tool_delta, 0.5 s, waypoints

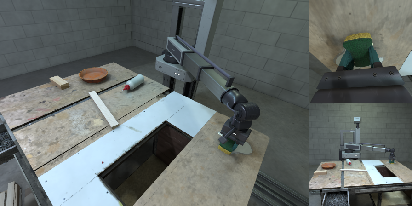R 359 533 438, 0 100 1, -75 -1 66, 39. Camera 552, 4 60 80, 100 -6 0

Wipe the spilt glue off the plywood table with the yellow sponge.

R502472500501500500499
